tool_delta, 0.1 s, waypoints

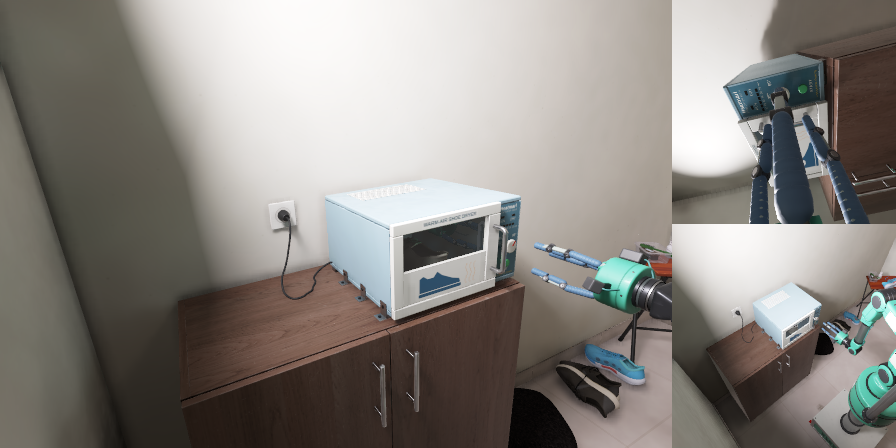R 487 365 778, -41 0 91, 46 87 20, 62. Camera 486, -2 30 95, 100 7 0

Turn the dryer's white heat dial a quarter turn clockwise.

R499500490500500500500
